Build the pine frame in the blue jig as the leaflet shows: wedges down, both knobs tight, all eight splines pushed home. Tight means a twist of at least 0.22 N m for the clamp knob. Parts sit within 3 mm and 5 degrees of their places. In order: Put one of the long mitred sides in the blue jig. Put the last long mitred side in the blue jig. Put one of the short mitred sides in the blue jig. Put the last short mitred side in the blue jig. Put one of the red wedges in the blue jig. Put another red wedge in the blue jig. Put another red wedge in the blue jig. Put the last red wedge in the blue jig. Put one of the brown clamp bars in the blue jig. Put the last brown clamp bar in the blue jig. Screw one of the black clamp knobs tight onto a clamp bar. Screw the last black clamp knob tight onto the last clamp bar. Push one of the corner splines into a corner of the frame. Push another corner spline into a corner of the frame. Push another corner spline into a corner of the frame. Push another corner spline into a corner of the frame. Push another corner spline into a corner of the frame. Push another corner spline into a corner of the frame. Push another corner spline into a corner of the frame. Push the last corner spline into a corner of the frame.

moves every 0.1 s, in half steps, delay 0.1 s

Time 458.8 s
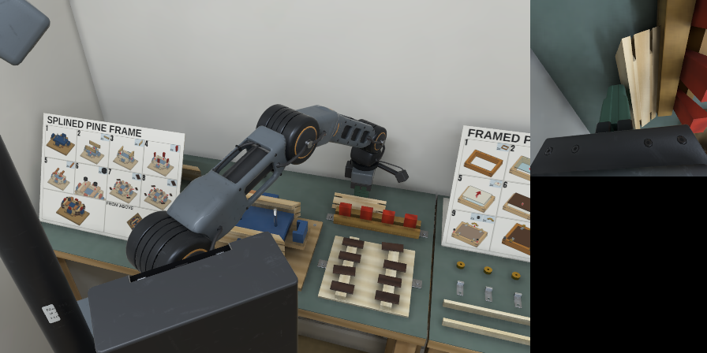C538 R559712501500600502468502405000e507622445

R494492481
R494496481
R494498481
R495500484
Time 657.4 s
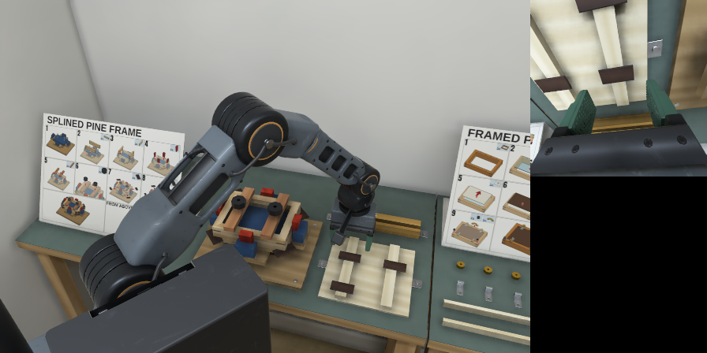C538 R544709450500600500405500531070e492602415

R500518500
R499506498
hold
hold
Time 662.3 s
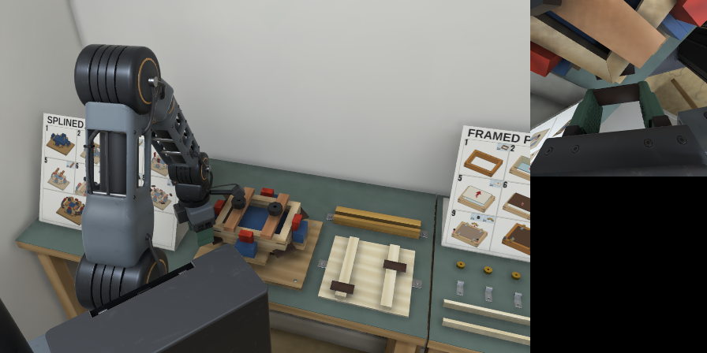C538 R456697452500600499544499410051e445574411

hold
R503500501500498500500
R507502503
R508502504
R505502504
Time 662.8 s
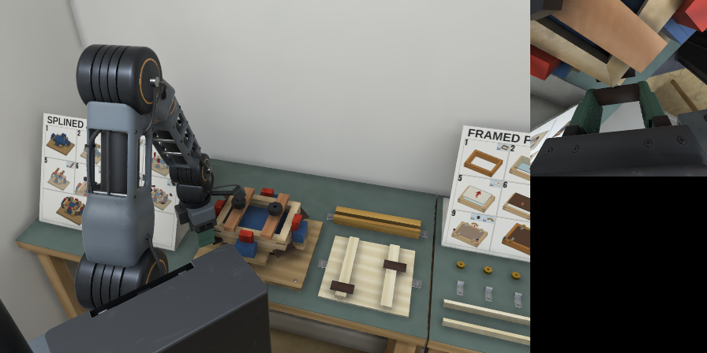C538 R456697453500600499545499411051e446574411

R504502502
R504502502
R504500502
R505498504
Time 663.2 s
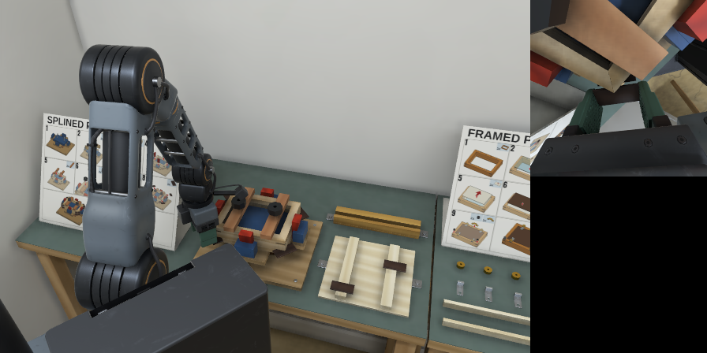C538 R457698453500600499545499411051e446575412

R504498502
hold
hold
R506498501
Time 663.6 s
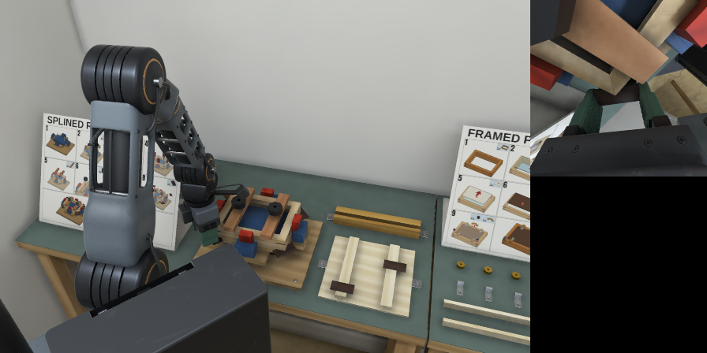C538 R458698454500600499545499411051e447575412

R511498505
R512498507
R511498505
R508498504
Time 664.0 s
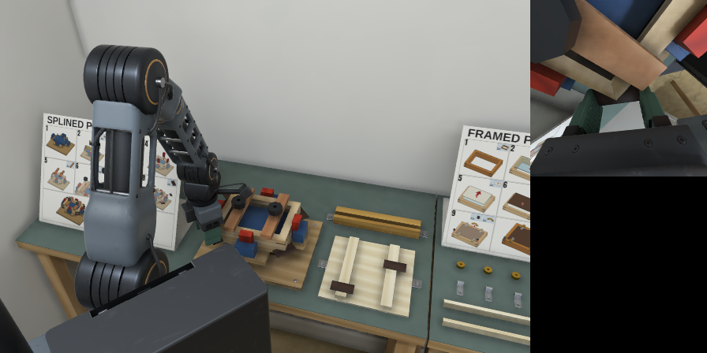C538 R460698455500600499545499411051e448575413

R507498503
hold
R500498500500500500510
R500498500500500500508
hold
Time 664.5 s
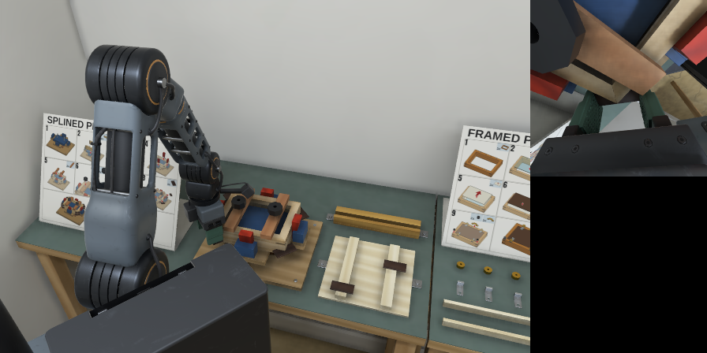C538 R460698455500600499545499411051e448575413

hold
hold
hold
R493492497
R488482493500500500511
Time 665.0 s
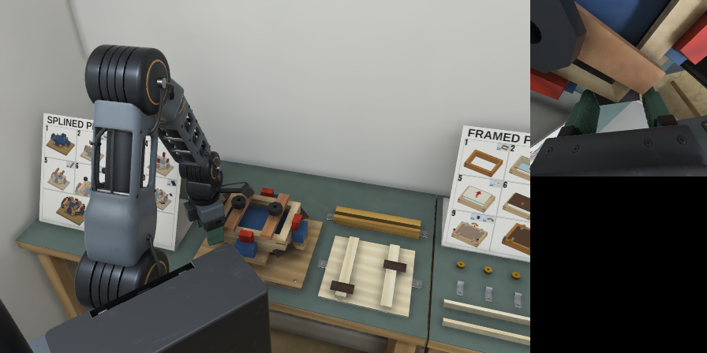C538 R460697455500600499545499411059e447575412

R490472492
R500464493500496500500
R524450489500490500500
R548442482500484500500
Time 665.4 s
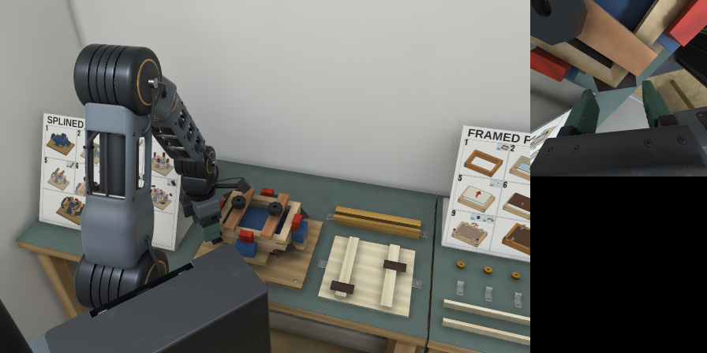C538 R460691453500600499547499412069e446571404

R578452469500476500500
R601468460500470500500
R612486455500468500500
R617496455499468498500
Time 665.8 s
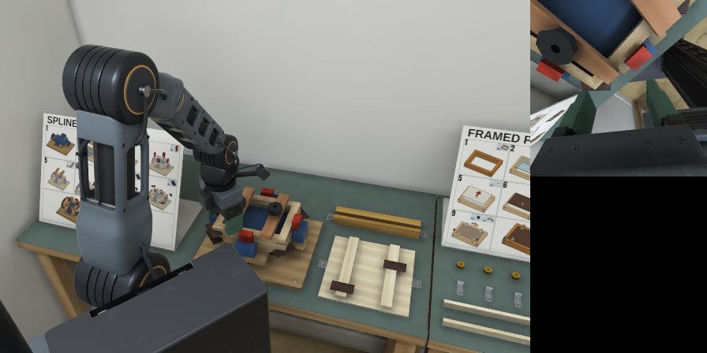C538 R477682446500600500562500422070e449569396

R618504453499468498500
R618508453499468498500
R617512452499470498500
R616514453499470498500
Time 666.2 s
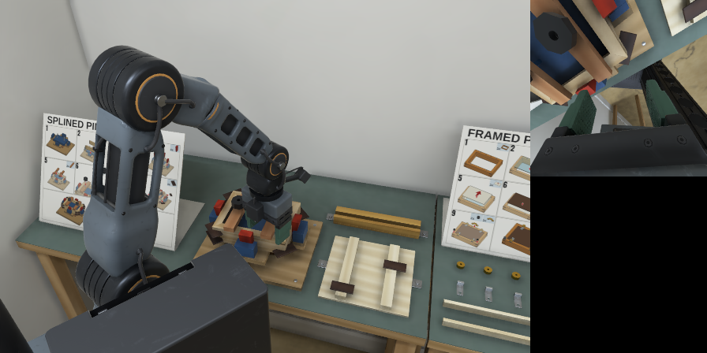C538 R502682436500600500579500438070e460572397

R612526455500470500500
R606538460500470500500
R586550466501474497500
R565556475501480497500
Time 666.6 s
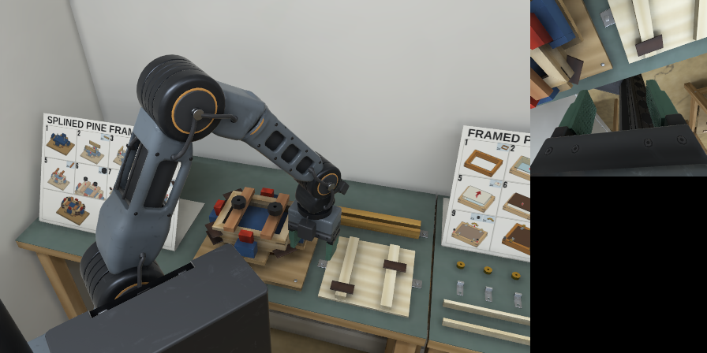C538 R524688427499600500590501456070e474578398

R548560482499486498500
R537566487499490498500
R525570490499492498500
R515568494500494500500
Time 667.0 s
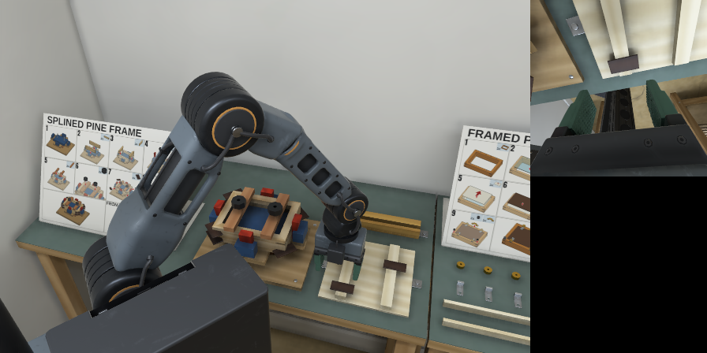C538 R534702423500600500594500466070e486587401

R508554497500496500500
R503538498
R500520500
hold
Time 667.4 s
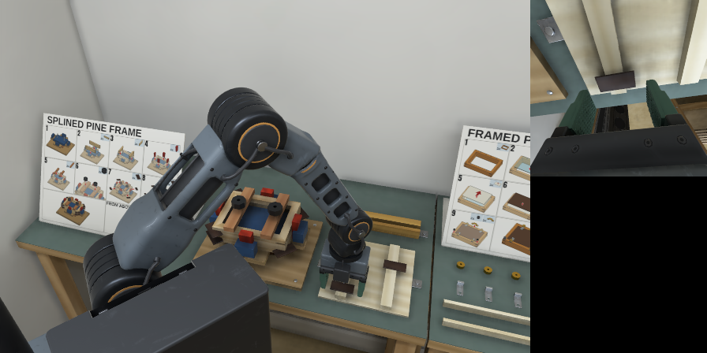C538 R535712422499600500595501468070e491593403

hold
hold
R500508500502500499494
R499518503
R499522503
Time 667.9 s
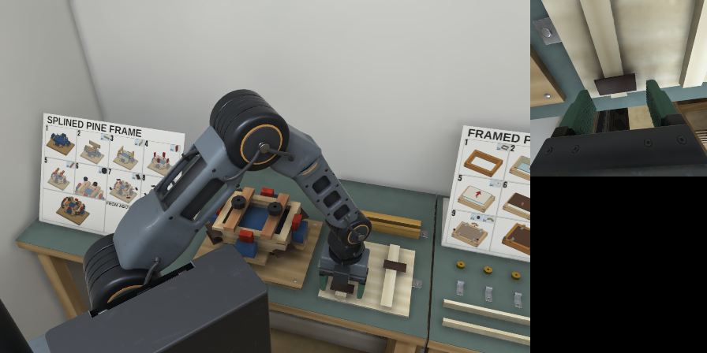C538 R535713422500600500595500468070e492594403

R499520503
R498512501
hold
hold
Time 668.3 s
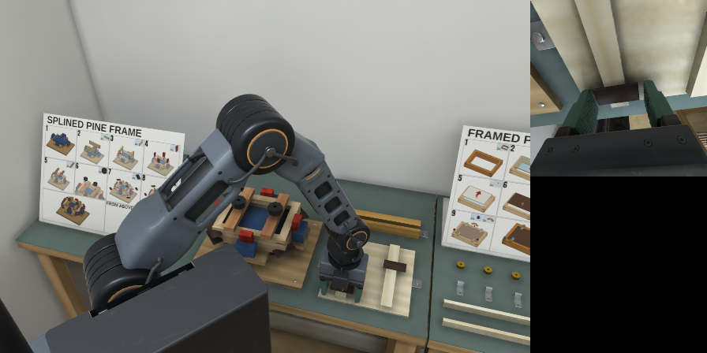C538 R535717423500600500595500468064e493595404

R500500500500500500460
R500500500500500500460
R500500500500500500460
R500500500500500500490
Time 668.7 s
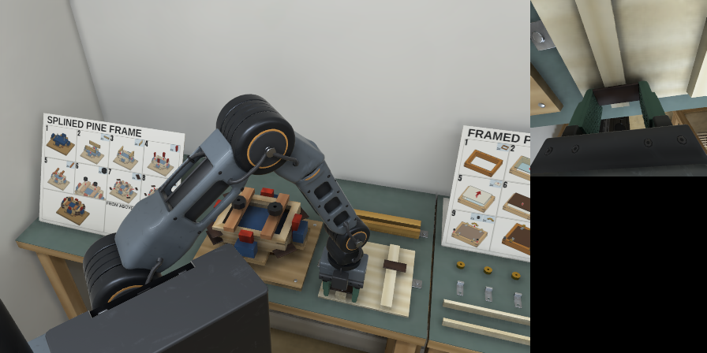C538 R535717423500600500595500468051e493595404

R500500500500500500490
R500500500500500500490
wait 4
R500490500
R498480501500498500500
R489466502500488500500
